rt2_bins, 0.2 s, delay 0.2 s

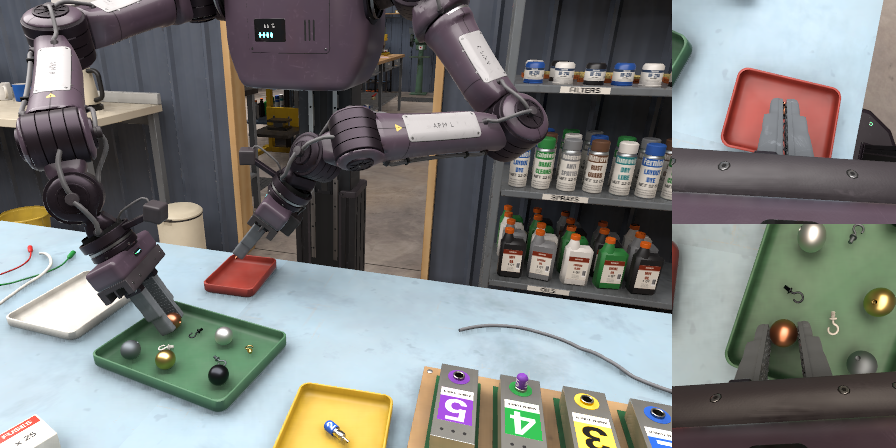R 529 -31 22, -13 45 -88, 96 27 0, 24. L 356 -2 59, 12 -61 -78, -98 -21 1, 2. Base. Camera 1020 380 407, -88 -29 -37, -31 95 0

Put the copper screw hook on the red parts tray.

0 128 128 128 128 128 128 164 128 128 128 128 128 128 255 128 128 128
